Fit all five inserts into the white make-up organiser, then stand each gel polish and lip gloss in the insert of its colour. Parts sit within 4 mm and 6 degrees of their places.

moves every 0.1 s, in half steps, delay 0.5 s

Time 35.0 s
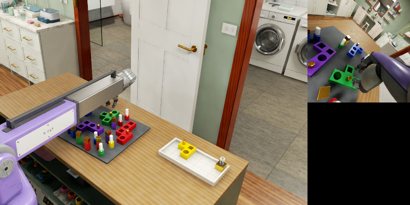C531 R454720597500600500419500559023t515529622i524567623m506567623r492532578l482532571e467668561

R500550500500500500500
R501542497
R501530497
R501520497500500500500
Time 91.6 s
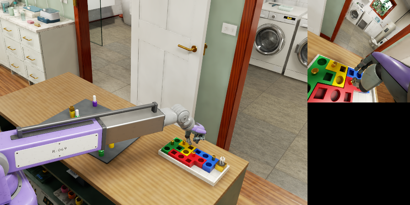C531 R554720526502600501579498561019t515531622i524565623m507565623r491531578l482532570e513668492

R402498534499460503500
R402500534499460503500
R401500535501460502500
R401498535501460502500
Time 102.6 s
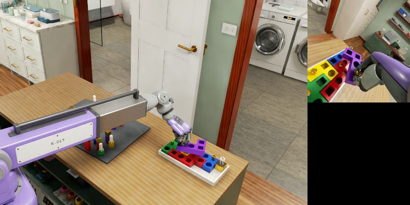C531 R548713512504600500585496447006t515536621i524558622m505555622r492528564l483531556e501662507

R529512483501522497500
R518514488501514497500
R511514491500508500500
R502506496500504500500
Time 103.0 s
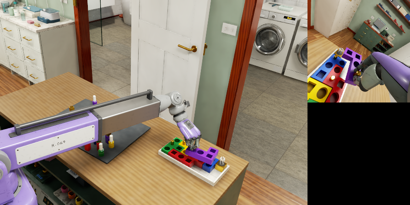C531 R558715506504600500567497426006t516536621i523559622m505555622r492528564l483531556e515664509

R501500497
hold
R499498498
hold
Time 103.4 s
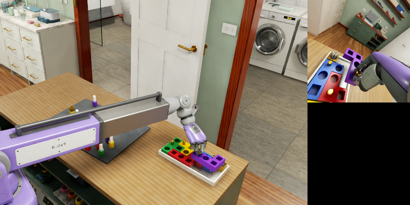C531 R563718504505600500557497418006t516536621i523559622m505555621r492528564l483531556e521667509

hold
R500498500500496500500
R498500501500494500500
R498508501502490499500
R498514501502488499500
R497526499
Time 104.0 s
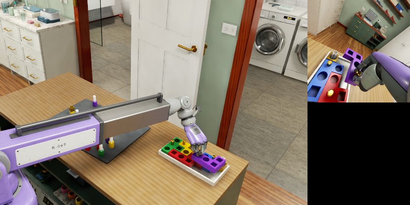C531 R563719504505600500557497418006t516536621i523559622m505555621r492528564l483531556e521667510

R499536498t502516494m500492496
R499532498501500497500
R499520498
R498508497
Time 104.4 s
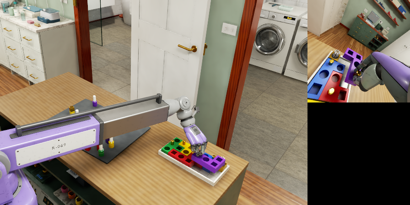C531 R563721505505600500562497422006t516536621i523559622m505555621r492528564l483531556e520669509

hold
hold
hold
R499502498501500502500
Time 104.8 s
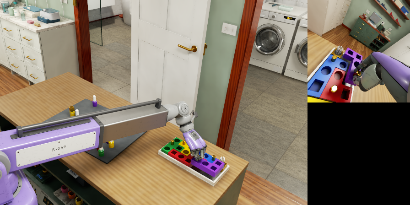C531 R563727505506600501563496422006t516536621i523559622m506555621r492528564l483531556e519675508

R501508497502500503500
R501510497
R499510498
R499506498t501516494
hold
